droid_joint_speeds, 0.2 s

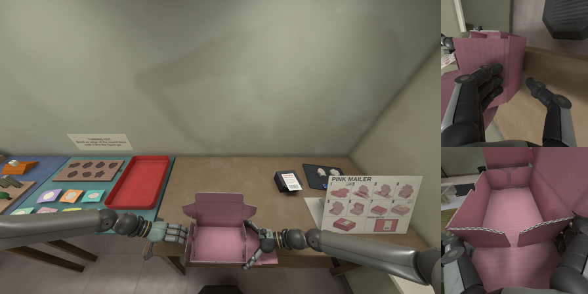R joints 31 55 -90 92 -10 31 115, 355 -96 35, 7 92 -38, 100 -7 2, 126, tips 0 -93 133, 23 90 136, 0 85 139, -23 83 141. L joints 65 65 -120 105 -14 22 31, 355 175 72, -3 -78 -63, 2 63 -78, 39, tips 0 29 145, 23 -28 146, 0 -28 146, -23 -27 146. Torso joints 867. Base. Head 0 41. Camera 138 0 802, 75 0 -66, 0 -100 0

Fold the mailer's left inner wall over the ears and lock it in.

[0.00, 0.00, 0.00, 0.00, 0.00, 0.00, 0.00, 0.00, 0.000, 0.021, 0.016, 0.000, -0.012, 0.008, 0.000, 0.005, 0.003, 0.000, -0.007, 0.006, -0.15, -0.09, 0.11, 0.02, 0.20, 0.13, 0.08, 0.69, 0.000, 0.000, 0.000, 0.000, 0.000, 0.000, 0.000, 0.000, 0.000, 0.000, 0.000, 0.000, 0.001, 0.000, 0.000, 0.00, 0.00, 0.00]
